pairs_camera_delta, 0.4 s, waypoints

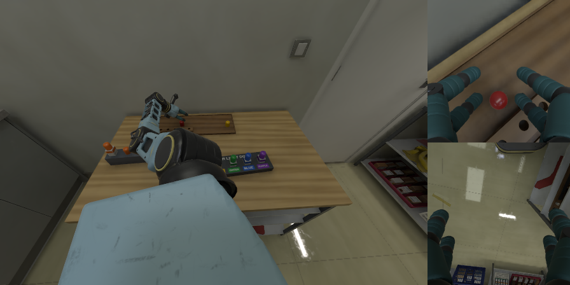R 396 349 147, 0 68 73, -27 -71 65, 112, tips 19 -66 131, 19 66 131, -19 66 131, -19 -66 131. L -200 -168 890, 39 14 91, 80 44 -41, 41, tips 19 28 131, 19 -29 131, -19 -28 131, -19 28 131. Base. Head 74 47. Camera 619, 0 -68 -74

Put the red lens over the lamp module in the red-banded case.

R: position x=+0 y=+0 z=+0 | L: position x=+0 y=+24 z=+25 grip=-1 index index_x=+0 index_y=+0 index_z=+0 middle middle_x=+0 middle_y=+0 middle_z=+0 ring ring_x=+0 ring_y=+0 ring_z=+0 | base forward=+0 left=+0 turn_left=-0.1 | head pan=-0.1 tilt=+0.0
